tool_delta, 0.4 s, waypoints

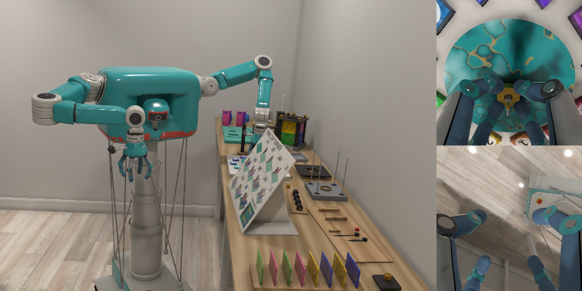R -264 538 1368, 1 100 0, 15 0 99, 67, tips 0 -40 123, 41 0 123, 0 40 123, -40 0 123. L 225 611 1853, -1 100 -1, -8 1 100, 19, tips 0 15 123, 17 0 123, 0 -17 123, -16 0 123. Base. Camera 665, 2 29 96, 100 -6 0

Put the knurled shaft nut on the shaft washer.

R500500500500500500501i499500500m500500500r500500500 L500500501500500434508t500505500i505500500m500495500r495500500 B500500500
